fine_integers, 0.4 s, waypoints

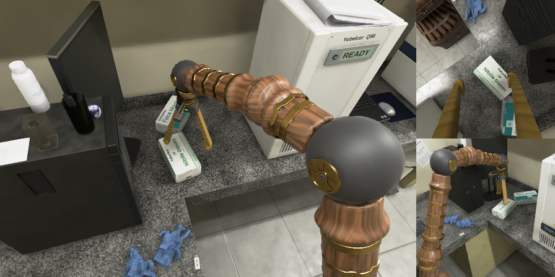R 827 203 1040, -1 0 -100, 43 90 -1, 140. Camera 180 362 1870, 60 -23 -77, -29 -96 6
82695,20286,103996,-6862,-30534,56,14000

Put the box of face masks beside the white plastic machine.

96904,19570,101410,-8438,-30268,-46,14000
